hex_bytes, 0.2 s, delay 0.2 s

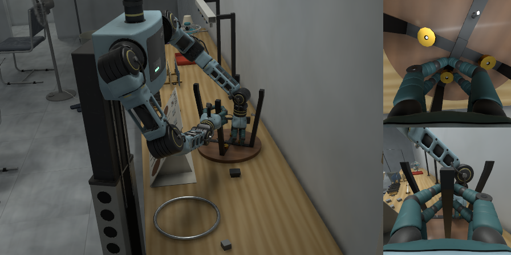R 69 775 1642, 36 0 93, 93 0 -36, 15, tips 19 -15 130, 19 16 130, -19 16 130, -19 -15 130. L 158 982 1759, -9 100 0, -1 0 100, 0, tips 19 8 128, 19 -5 126, -19 -19 131, -19 18 131. Base. Camera 1025, -2 46 89, 100 5 0

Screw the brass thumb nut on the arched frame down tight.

800800800800800800FF980080080080080B80C8007F07F38008008007E98617FE773803D86E7580085682380077E836800776838800884839800800800
